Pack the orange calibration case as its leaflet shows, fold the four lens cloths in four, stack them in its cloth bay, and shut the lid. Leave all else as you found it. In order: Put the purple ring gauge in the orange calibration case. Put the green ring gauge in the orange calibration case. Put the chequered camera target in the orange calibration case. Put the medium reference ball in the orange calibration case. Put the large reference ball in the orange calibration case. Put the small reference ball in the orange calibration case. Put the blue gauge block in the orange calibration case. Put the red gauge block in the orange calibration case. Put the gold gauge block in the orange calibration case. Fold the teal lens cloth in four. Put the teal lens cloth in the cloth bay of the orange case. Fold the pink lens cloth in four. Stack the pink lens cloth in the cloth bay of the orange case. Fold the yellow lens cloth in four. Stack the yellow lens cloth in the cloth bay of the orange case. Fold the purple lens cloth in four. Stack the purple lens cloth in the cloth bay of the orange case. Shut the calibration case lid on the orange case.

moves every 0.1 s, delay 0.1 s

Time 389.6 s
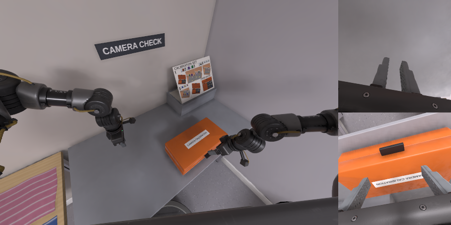C546 R565649324477592533418500442100e639558298 L438643326500600500535499406022e386545310 E495546

R501501500
hold
hold
R501495504499500499500 L500500500500500500510
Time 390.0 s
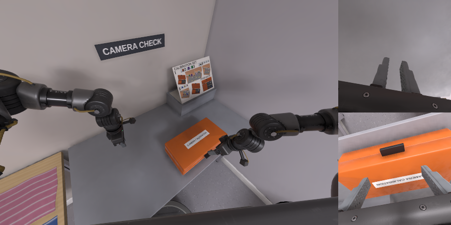C546 R565650324477592532418500442100e638558299 L438643327500600500534500406022e386545311 E495546

R503490508498500499500 L500500500500500500532
R504483514496500498500
R506479518495500496500 L500500500500500500540
R506476521494500495500 L500500500500500500538
